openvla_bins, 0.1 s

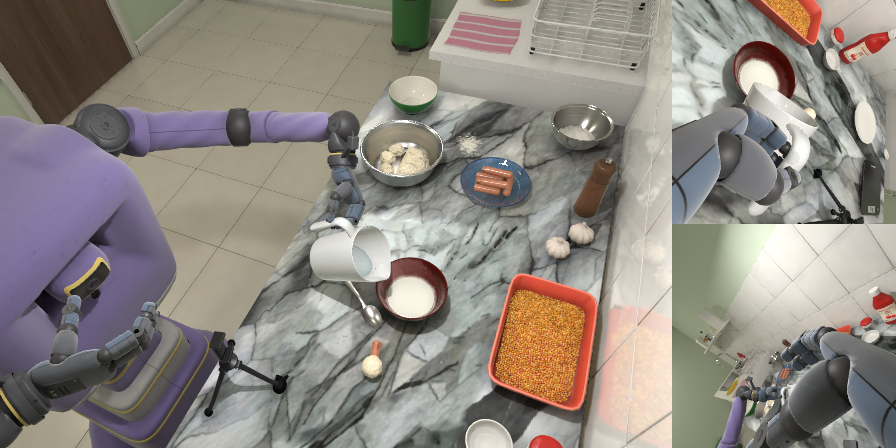R -290 111 630, 14 -74 66, 99 14 -5, 83, tips 17 -11 104, 26 92 107, 7 92 107. L -2 -8 1018, -52 79 -31, -67 -61 -42, 3, tips 17 -30 105, 26 -49 107, 7 -49 107. Camera 1004, -8 -62 -78

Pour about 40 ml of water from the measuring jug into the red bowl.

128 128 128 128 128 128 255 128 128 128 128 128 128 128 128 128 128 128 128 128 128 128 0 128 128 128 128 128 128 128 128 128
